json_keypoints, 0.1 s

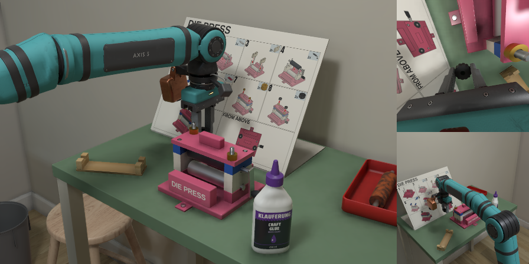R 734 -295 82, 0 0 -100, -97 26 0, 34. Camera -274 -767 578, 82 40 -41, 43 -90 -1
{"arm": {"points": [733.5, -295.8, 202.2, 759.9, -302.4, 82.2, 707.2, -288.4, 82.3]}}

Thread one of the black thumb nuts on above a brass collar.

{"arm": {"points": [709.9, -299.5, 265.2, 732.0, -305.3, 145.1, 687.4, -293.4, 145.2]}}
